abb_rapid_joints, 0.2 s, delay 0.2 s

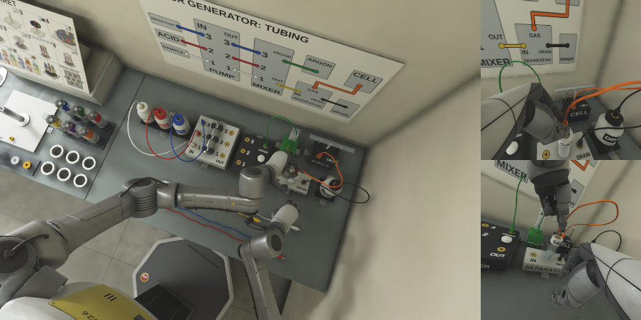R joints 11 28 -48 101 -16 -61 78, 576 -165 88, 20 12 -97, 96 -22 17, 14, tips 15 29 135, 16 72 135, 7 47 80, -11 43 71. L joints 37 4 -54 73 -5 -54 101, 697 -127 167, 18 -55 -82, -95 -31 0, 1, tips 16 -38 135, 17 -61 136, 7 -49 67, -12 -47 60. Torso joints 922. Base. Camera 409 -96 1231, 19 14 -97, 58 -81 0
T_ROB_R: MoveAbsJ [10.7,28.0,-47.9,100.9,-16.1,-61.1,77.9], vmax, fine, tool0;
T_ROB_R: g_MoveTo 13.7;
T_ROB_R: Set_thumb [15.0,29.4,134.5];
T_ROB_R: Set_index [16.2,71.9,135.4];
T_ROB_R: Set_middle [7.1,46.8,79.7];
T_ROB_R: Set_ring [-10.7,43.4,71.1];
T_ROB_L: MoveAbsJ [37.2,3.5,-53.6,72.6,-4.9,-54.4,101.2], vmax, fine, tool0;
T_ROB_L: g_MoveTo 1.1;
T_ROB_L: Set_thumb [16.4,-37.8,134.6];
T_ROB_L: Set_index [17.2,-60.9,135.9];
T_ROB_L: Set_middle [7.3,-49.3,67.1];
T_ROB_L: Set_ring [-11.6,-47.1,60.0];
Set_torso [921.9];
Set_base [0.0,0.0,0.0];

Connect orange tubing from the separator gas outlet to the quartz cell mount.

T_ROB_R: MoveAbsJ [10.8,28.2,-47.9,101.0,-15.7,-60.8,77.6], vmax, fine, tool0;
T_ROB_R: g_MoveTo 13.9;
T_ROB_R: Set_thumb [14.9,29.6,134.5];
T_ROB_R: Set_index [15.5,72.0,135.7];
T_ROB_R: Set_middle [7.0,47.0,79.9];
T_ROB_R: Set_ring [-10.7,43.4,71.2];
T_ROB_L: MoveAbsJ [37.2,3.1,-53.6,72.0,-5.3,-54.0,101.5], vmax, fine, tool0;
T_ROB_L: g_MoveTo 0.0;
T_ROB_L: Set_thumb [12.4,-50.8,130.6];
T_ROB_L: Set_index [19.4,-48.0,131.0];
T_ROB_L: Set_ring [-11.6,-47.2,60.0];
Set_base [0.0,-0.1,0.0];
